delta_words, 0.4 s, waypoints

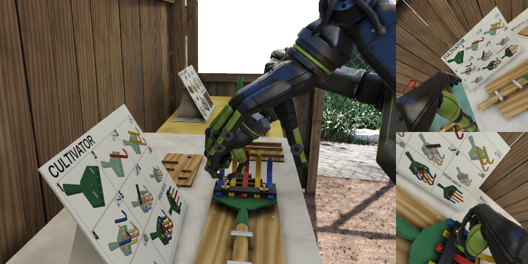R 66 379 853, 0 100 0, -99 0 15, 3, tips 18 34 106, 18 58 108, 6 45 63, -10 42 56, -22 42 51. L 81 179 479, 0 100 0, 99 0 -16, 96, tips 15 12 123, 21 -106 124, 4 -106 125, -13 -107 122, -28 -104 102. Base. Camera 451, 0 28 96, 100 1 0

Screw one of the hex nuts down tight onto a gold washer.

R down 8 near 1 close 3t500504499i501495498m500499500r500500500l501499500 L right 0 tipaway 0
